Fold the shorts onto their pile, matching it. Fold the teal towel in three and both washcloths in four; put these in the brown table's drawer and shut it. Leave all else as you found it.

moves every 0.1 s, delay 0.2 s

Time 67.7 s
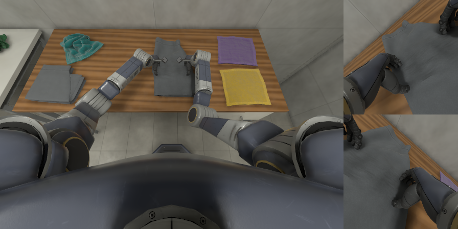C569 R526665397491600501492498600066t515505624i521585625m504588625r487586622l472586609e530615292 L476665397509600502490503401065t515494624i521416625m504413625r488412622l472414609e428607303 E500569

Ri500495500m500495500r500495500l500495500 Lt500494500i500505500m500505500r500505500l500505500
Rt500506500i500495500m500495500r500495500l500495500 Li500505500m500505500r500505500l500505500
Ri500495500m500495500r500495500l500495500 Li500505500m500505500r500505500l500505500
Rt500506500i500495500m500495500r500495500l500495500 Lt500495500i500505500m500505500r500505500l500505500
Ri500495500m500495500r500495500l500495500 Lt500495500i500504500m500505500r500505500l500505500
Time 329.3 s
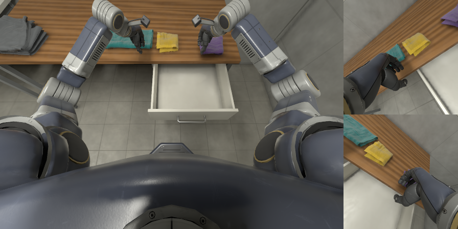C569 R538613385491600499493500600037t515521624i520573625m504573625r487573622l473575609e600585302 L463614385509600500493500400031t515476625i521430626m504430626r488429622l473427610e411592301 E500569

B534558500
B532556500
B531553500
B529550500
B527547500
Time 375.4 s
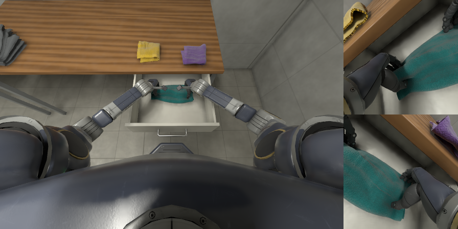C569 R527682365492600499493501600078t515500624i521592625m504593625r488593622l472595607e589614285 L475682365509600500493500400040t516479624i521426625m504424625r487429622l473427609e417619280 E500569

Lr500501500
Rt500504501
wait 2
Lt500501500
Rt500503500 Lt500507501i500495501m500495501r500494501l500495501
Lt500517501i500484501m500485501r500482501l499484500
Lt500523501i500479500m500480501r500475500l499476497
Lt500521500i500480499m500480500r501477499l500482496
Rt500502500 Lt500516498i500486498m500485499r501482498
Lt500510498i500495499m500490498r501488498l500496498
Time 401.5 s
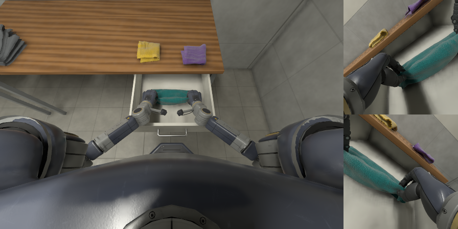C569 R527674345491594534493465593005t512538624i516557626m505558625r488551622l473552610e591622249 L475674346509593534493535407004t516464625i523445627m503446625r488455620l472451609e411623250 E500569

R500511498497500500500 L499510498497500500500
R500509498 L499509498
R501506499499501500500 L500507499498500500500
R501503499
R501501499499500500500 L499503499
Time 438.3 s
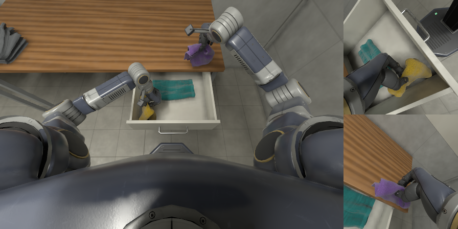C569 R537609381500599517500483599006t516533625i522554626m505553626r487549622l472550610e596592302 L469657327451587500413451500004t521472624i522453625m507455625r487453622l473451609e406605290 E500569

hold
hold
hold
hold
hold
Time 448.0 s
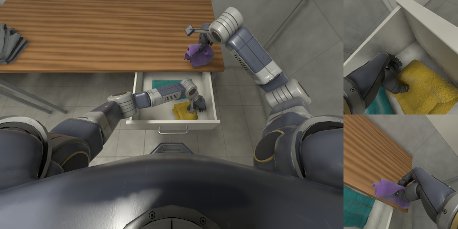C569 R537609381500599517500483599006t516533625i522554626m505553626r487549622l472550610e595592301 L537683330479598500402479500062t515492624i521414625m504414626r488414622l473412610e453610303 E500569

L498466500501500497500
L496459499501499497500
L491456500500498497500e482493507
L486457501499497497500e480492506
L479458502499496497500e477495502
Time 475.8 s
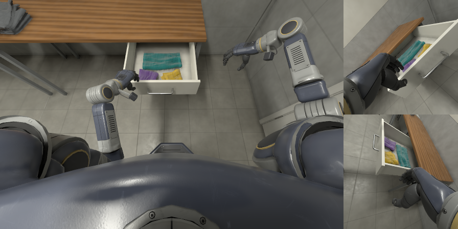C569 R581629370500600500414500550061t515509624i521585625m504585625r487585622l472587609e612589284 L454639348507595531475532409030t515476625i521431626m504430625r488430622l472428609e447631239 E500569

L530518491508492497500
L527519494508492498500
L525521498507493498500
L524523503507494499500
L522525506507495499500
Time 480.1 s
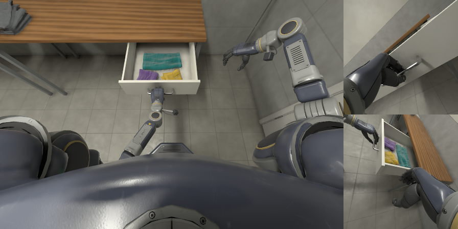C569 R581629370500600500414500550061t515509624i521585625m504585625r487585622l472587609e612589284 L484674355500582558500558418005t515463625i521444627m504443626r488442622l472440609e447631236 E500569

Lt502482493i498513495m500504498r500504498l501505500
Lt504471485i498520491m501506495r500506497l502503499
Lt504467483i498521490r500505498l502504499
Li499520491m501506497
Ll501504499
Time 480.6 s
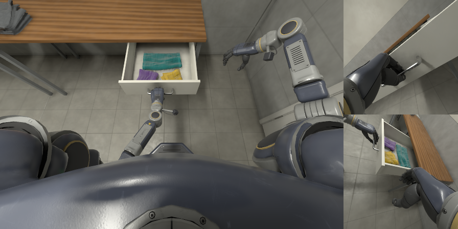C569 R581629370500600500414500550061t515509624i521585625m504585625r487585622l472587609e612589284 L484674355499582558499558418000t515461624i520447626m504448625r487445622l472445610e447631236 E500569

Li498519492l502505498
Ll502506498
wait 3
B501500500
B503500500
B505500500
Lm499504498r501504498l502505498 B506500500
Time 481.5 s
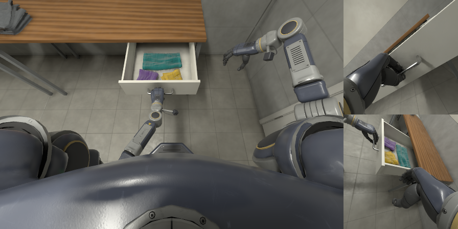C569 R581629370500600500414500550061t515509624i521585625m504585625r487585622l472587609e612589284 L484674355499582558499558418000t515460624i521447626m505449624r487446622l472445610e447631236 E500569

B507500500
Lt503468484i498517492m500501499r501502499 B508500500
Li498515493m500503498l501503499 B509500500
Li498513494 B510500500
Lt505469485i497514493l500501500 B510500499
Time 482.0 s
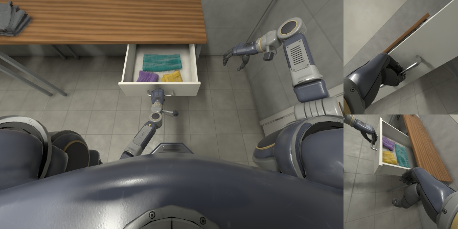C569 R581629370500600500414500550061t515509624i521585625m504585625r487585622l472587609e612589285 L484675354500582557499557418000t515460624i522452625m504452623r488449620l473447609e447631236 E500569

Li495512494 B510500499
Lm501502499 B510500500
Li497513493 B510500500
B510500500
B509500500
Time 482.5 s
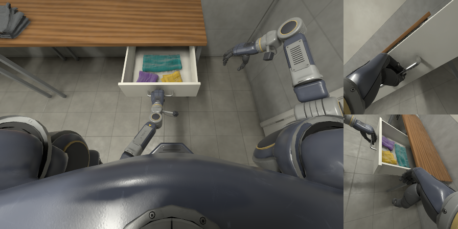C569 R581629370500600500414500550061t515509624i521585625m504585625r487585622l472587609e612589285 L484676354500582557500557418000t514459623i523453624m504453622r488449620l473447609e447631235 E500569

Li498514493 B508500500
B507500500
B505500500
B504500500
L498494506 B503500500
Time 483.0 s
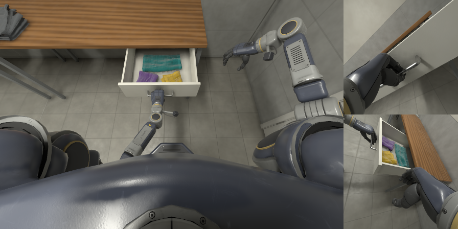C569 R581629370500600500414500550061t515509624i521585625m504585625r487585622l472587609e612589285 L484676353500582557500557418000t513459623i522454624m505452622r488449620l472447609e447631235 E500569

hold
hold
B501500500
B503500500
B504500500
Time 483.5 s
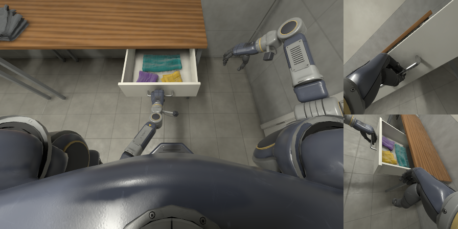C569 R581629370500600500414500550061t515509624i521585625m504585625r487585622l472587609e612589285 L484676354500582557500557418000t513459623i522454624m505452622r488449620l472447609e447631236 E500569

B505500500
B506500500
B507500500
B508500500
B509500500
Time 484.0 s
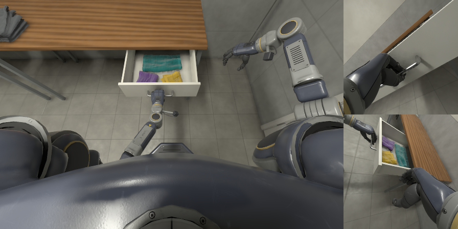C569 R581629370500600500414500550061t515509624i521585625m504585625r487585622l472587609e612589285 L484676354500582557500557418000t513459623i522454624m505452622r488449620l472447609e447631236 E500569

B509500500
B509500500
B510500500
B510500500
B510500500
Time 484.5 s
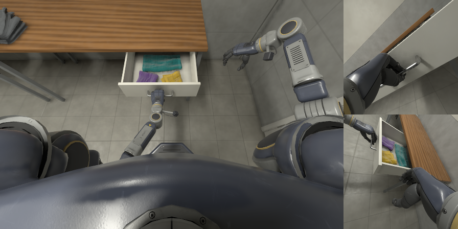C569 R581629370500600500414500550061t515509624i521585625m504585625r487585622l472587609e612589285 L484676354500582557500557418000t513460623i522454624m505452622r488449620l472447609e447631235 E500569

B510500500
B510500500
B510500500
B509500500
B508500500
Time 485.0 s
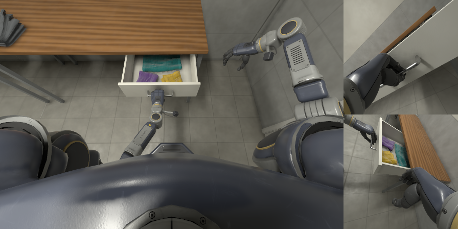C569 R581629370500600500414500550061t515509624i521585625m504585625r487585622l472587609e612589284 L484676354500582557500557418000t513459623i522454624m505452622r488449620l472447609e447631235 E500569

B508500500
B507500500
B505500500
B504500500
B504500500
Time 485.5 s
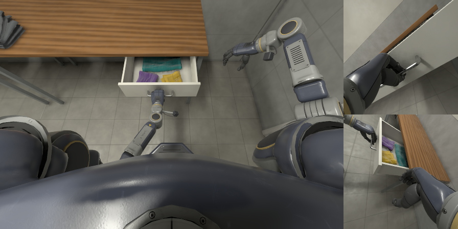C569 R581629370500600500414500550061t515509624i521585625m504585625r487585622l472587609e612589285 L484676353500582557500557418000t513459623i522454624m505452622r488449620l472447609e447631235 E500569

hold
B501500500
B507500500
B519500500
Li497513494 B528500500
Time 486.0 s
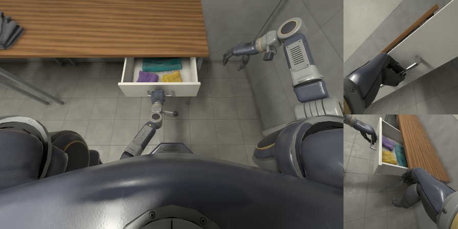C569 R581629370500600500414500550061t515509624i521585625m504585625r487585622l472587609e612589285 L484676354500582557500557418000t513460623i522454624m505452622r488449620l472447609e447631236 E500569

B528500500
B518500500
Li497514493
hold
Lt505470485i497515492l501502499
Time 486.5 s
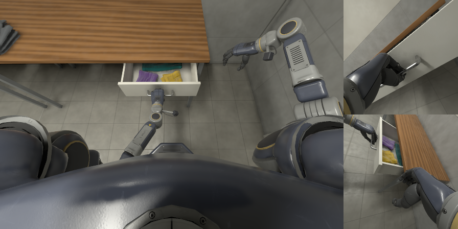C569 R581630369500600499413500550061t515509624i521585625m504585625r487585622l472587609e612589282 L484676353500582557500557418000t514459623i522453625m505452622r488449620l472448609e447631233 E500569

Lt505471486i498517491
Lt505472486
hold
Li498516492
Ll500503499
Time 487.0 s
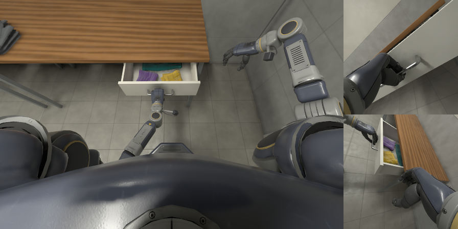C569 R581629370500600500414500550061t515509624i521585625m504585625r487585622l472587609e612589284 L484676354500582557500557418000t513458623i521452624m505452623r488449620l472446610e447631236 E500569

hold
L499499499500500500500
L499499502
L499498506l501503499
L499498512
L498499520i498515493
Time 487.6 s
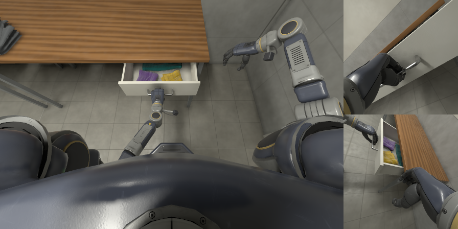C569 R581629370500600500414500550061t515509624i521585625m504585625r487585622l472587609e612589284 L484676356500582557499557418000t513458623i521452624m505452623r488449620l472447609e447631237 E500569

L498499525t506470485i498514493
L498499526
L498499525
L498498524
L499498524t506471486
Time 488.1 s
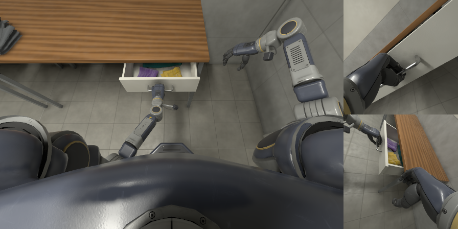C569 R581629370500600500414500550061t515509624i521585625m504585625r487585622l472587609e612589285 L484676365500582557500557418000t513459623i522453624m505452623r488449620l472448609e445632246 E500569

L499498525
L498498525
L498498525
L499496525
L499495525
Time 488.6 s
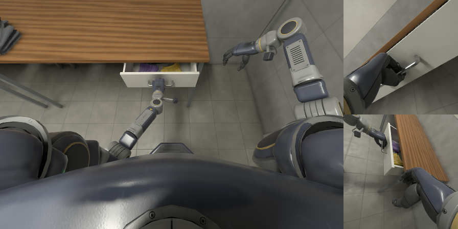C569 R581629370500600500414500550061t515509624i521585625m504585625r487585622l472587609e612589285 L484677375500582557499557418000t513459623i522454624m505452623r488449620l473449609e444632258 E500569

L499495524
L499495522
L499495519
L498495515
L498495512
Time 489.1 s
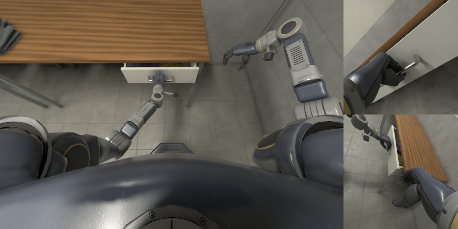C569 R581629370500600500414500550061t515509624i521585625m504585625r487585622l472587609e612589285 L484677385500582558500558418000t513458623i522454624m505452623r488449620l473449609e444630268 E500569

hold
hold
hold
L499495507
L499495508
L499495510
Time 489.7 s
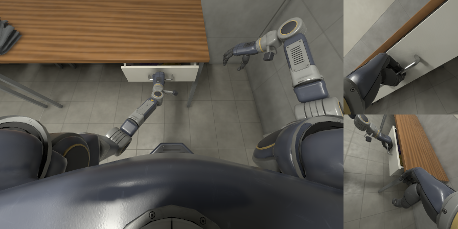C569 R581629370500600500414500550061t515509624i521585625m504585625r487585622l472587609e612589285 L484677387500582558500558418000t513458623i522454624m505452623r488449620l473449609e444629271 E500569

L499495511
L499495511
L499495511
L499495511
L499495511
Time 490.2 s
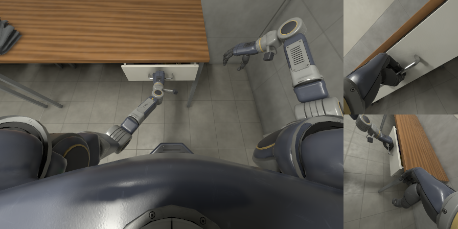C569 R581629370500600500414500550061t515509624i521585625m504585625r487585622l472587609e612589285 L484677389500582558500558418000t513458623i522454624m505452623r488449620l473449609e444629274 E500569

L499495511
L499495511
L499495511
L499495510
L499495509
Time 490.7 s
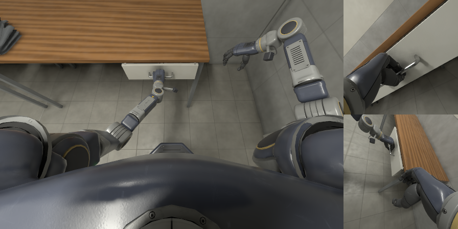C569 R581629370500600500414500550061t515509624i521585625m504585625r487585622l472587609e612589285 L484677392500582558500558418000t513458623i522454624m505452623r488449620l473449609e444628277 E500569

L499495508
hold
hold
L499495507
L499496508
L499497509
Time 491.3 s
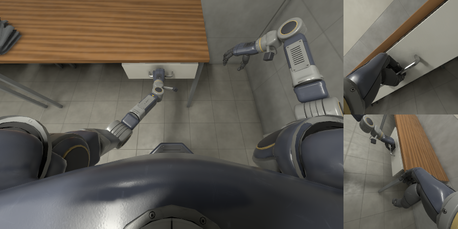C569 R581629370500600500414500550061t515509624i521585625m504585625r487585622l472587609e612589285 L484677393500582558500558418000t513458623i522454624m505452623r488449620l473449609e445627278 E500569

L499497508
L499498508
hold
L498498507
hold
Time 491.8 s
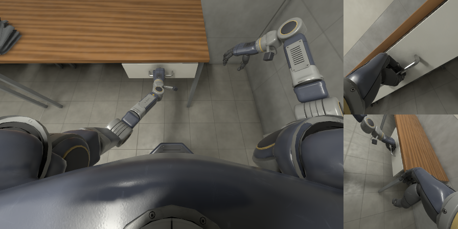C569 R581629370500600500414500550061t515509624i521585625m504585625r487585622l472587609e612589285 L484677395500581558500558419000t513458623i522454624m505452623r488449620l473449609e445626280 E500569

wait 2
L498498506
L498498507
L499498508
L499498508
L498498508
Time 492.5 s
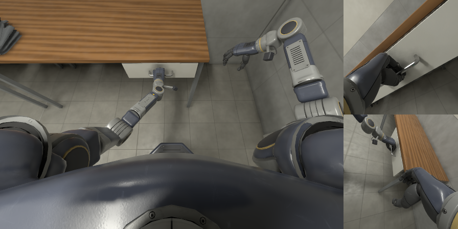C569 R581629370500600500414500550061t515509624i521585625m504585625r487585622l472587609e612589285 L484677396500581558500558419000t513458623i522454624m505452623r488449620l473449609e445626281 E500569

L498498508
L498498508
L498498508
hold
L498498508
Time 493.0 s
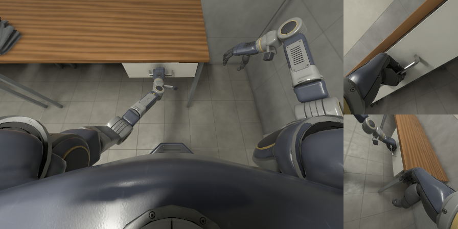C569 R581629370500600500414500550061t515509624i521585625m504585625r487585622l472587609e612589285 L484677397500581559500559419000t513458623i522454624m505452623r488449620l473449609e445625283 E500569

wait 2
L498498506t505475488i498510495m500500499r500498500l499498501
L498497504t504491496i499497500m500493501r499491501l497491501
L498496502t502511501i501481503m499483503r500489501l500486501
L498495501t502519502i500481502m499478504r500485501l500484500
L499494500t501522502i500483501m499477503r500486501l501488500
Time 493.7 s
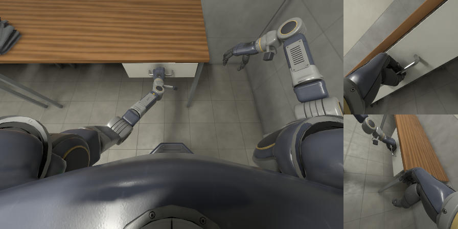C569 R581629370500600500414500550061t515509624i521585625m504585625r487585622l472587609e612589285 L484677396500581559500559419000t513458623i522453624m505452623r488447620l472447609e445626282 E500569

L498494500t500512501i499490499m500479502r500487501l501492500
L498495500m500479502r499488502l500495500
L498495500t500499500m500479503r499488502
L498495500m500479503r499489501
L498495499m500480503
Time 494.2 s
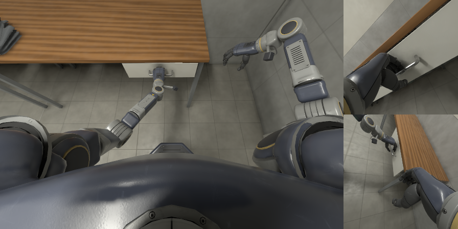C569 R581629370500600500414500550061t515509624i521585625m504585625r487585622l472587609e612589285 L484676394500582558500558418028t515477625i521431625m504439622r488433620l473429610e445627279 E500569

L498495499m499482503
L498496499m499483503r500498501
L499497500m499485503r500503501
Lm499487503r500506500
Lm500489503r500506499
